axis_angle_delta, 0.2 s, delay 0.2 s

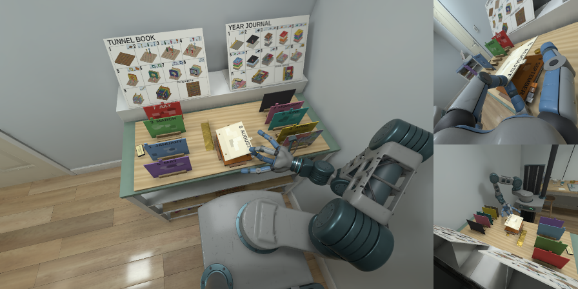R 345 -64 97, 59 79 -16, 1 -21 -98, 0, tips 0 -8 156, 97 0 156, 0 8 157, -97 0 156. Base. Head -10 58. Camera 8 151 741, 52 -9 -85, -17 -99 0

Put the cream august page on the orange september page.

position: 0.0 0.0 -0.3; rotation: -0.12 -0.70 -0.70 0.4; thumb: 0.0 1.9 -1.2; index: 0.0 0.0 0.0; middle: 0.0 -3.1 -2.3; ring: 0.0 0.0 0.0
